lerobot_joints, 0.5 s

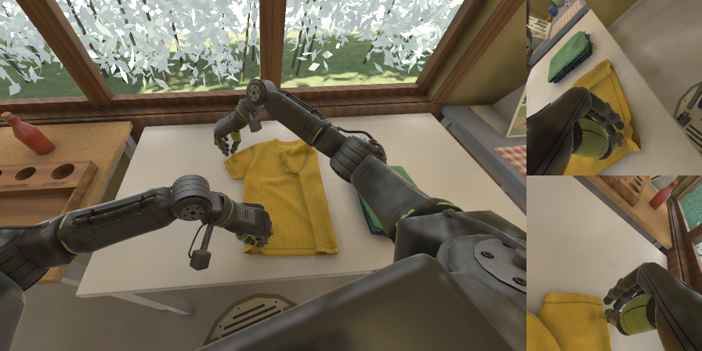R joints 61 21 -50 63 79 -72 -46, 591 -89 49, 0 1 -100, 30 95 1, 3, tips 14 38 124, 23 57 127, 3 57 126, -13 57 123, -29 59 110. L joints 64 22 -86 116 75 -59 -16, 279 -72 34, 0 0 -100, 27 96 0, 1, tips 14 -39 124, 22 -56 126, 4 -55 126, -13 -57 122, -29 -59 111. Torso joints 346. Base. Head -20 52. Camera 94 -26 547, 58 -21 -79, -34 -94 0
{"right_j1.pos": 60.7, "right_j2.pos": 21.3, "right_j3.pos": -50.2, "right_j4.pos": 63.0, "right_j5.pos": 79.1, "right_j6.pos": -72.5, "right_j7.pos": -45.8, "right_grip.pos": 3, "right_thumb_x.pos": 14.0, "right_thumb_y.pos": 38.4, "right_thumb_z.pos": 123.9, "right_index_x.pos": 23.0, "right_index_y.pos": 56.8, "right_index_z.pos": 126.8, "right_middle_x.pos": 3.3, "right_middle_y.pos": 56.5, "right_middle_z.pos": 126.2, "right_ring_x.pos": -12.8, "right_ring_y.pos": 57.1, "right_ring_z.pos": 122.5, "right_little_x.pos": -29.2, "right_little_y.pos": 58.7, "right_little_z.pos": 109.9, "left_j1.pos": 63.8, "left_j2.pos": 21.9, "left_j3.pos": -85.8, "left_j4.pos": 115.9, "left_j5.pos": 75.0, "left_j6.pos": -59.0, "left_j7.pos": -15.6, "left_grip.pos": 2, "left_thumb_x.pos": 14.4, "left_thumb_y.pos": -39.2, "left_thumb_z.pos": 123.7, "left_index_x.pos": 22.3, "left_index_y.pos": -56.0, "left_index_z.pos": 126.2, "left_middle_x.pos": 3.8, "left_middle_y.pos": -55.2, "left_middle_z.pos": 125.5, "left_ring_x.pos": -12.9, "left_ring_y.pos": -57.2, "left_ring_z.pos": 122.3, "left_little_x.pos": -29.3, "left_little_y.pos": -58.8, "left_little_z.pos": 110.6, "t1.pos": 345.7, "forward.pos": 0.0, "left.pos": 0.0, "turn_left.pos": 0.0, "pan.pos": -19.9, "tilt.pos": 52.1}

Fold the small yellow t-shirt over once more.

{"right_j1.pos": 60.9, "right_j2.pos": 20.5, "right_j3.pos": -50.2, "right_j4.pos": 60.1, "right_j5.pos": 81.1, "right_j6.pos": -74.4, "right_j7.pos": -52.0, "right_grip.pos": 50, "right_thumb_x.pos": 14.9, "right_thumb_y.pos": 15.4, "right_thumb_z.pos": 124.4, "right_index_x.pos": 21.2, "right_index_y.pos": 78.6, "right_index_z.pos": 125.5, "right_middle_x.pos": 3.8, "right_middle_y.pos": 77.5, "right_middle_z.pos": 125.7, "right_ring_x.pos": -12.5, "right_ring_y.pos": 77.9, "right_ring_z.pos": 121.2, "right_little_x.pos": -27.5, "right_little_y.pos": 79.7, "right_little_z.pos": 109.5, "left_j1.pos": 62.3, "left_j2.pos": 23.1, "left_j3.pos": -85.1, "left_j4.pos": 119.6, "left_j5.pos": 65.8, "left_j6.pos": -59.6, "left_j7.pos": -1.3, "left_grip.pos": 50, "left_thumb_x.pos": 14.3, "left_thumb_y.pos": -14.9, "left_thumb_z.pos": 124.4, "left_index_x.pos": 21.1, "left_index_y.pos": -78.0, "left_index_z.pos": 125.8, "left_middle_x.pos": 4.3, "left_middle_y.pos": -77.7, "left_middle_z.pos": 125.1, "left_ring_x.pos": -12.8, "left_ring_y.pos": -78.0, "left_ring_z.pos": 122.0, "left_little_x.pos": -27.8, "left_little_y.pos": -80.3, "left_little_z.pos": 109.1, "t1.pos": 345.7, "forward.pos": 0.1, "left.pos": 0.1, "turn_left.pos": 0.0, "pan.pos": -19.9, "tilt.pos": 52.1}
